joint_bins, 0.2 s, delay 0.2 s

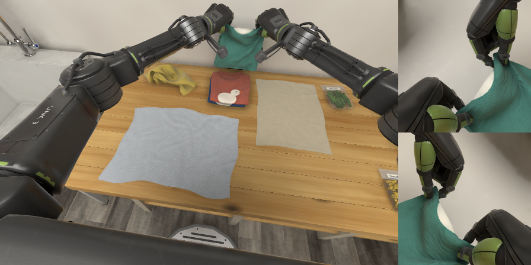R joints 80 25 -86 59 22 -14 43, 783 -113 1073, 70 6 -71, 59 51 62, 0, tips 15 50 124, 15 66 126, 7 45 63, -10 43 56, -22 42 51. L joints 78 12 -79 48 29 -14 29, 788 14 1073, 69 -12 -71, -56 54 -63, 0, tips 18 -51 123, 15 -67 125, 6 -46 63, -10 -43 56, -22 -42 51. Torso joints 470. Base. Head 8 56. Camera 97 9 1426, 55 8 -83, 14 -99 0

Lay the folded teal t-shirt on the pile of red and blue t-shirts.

128 128 128 128 128 128 128 1 128 128 128 128 128 128 128 128 128 128 128 128 128 128 128 128 128 128 128 128 128 128 1 128 128 128 128 128 128 128 128 128 128 128 128 128 128 128 128 128 128 128 128 128
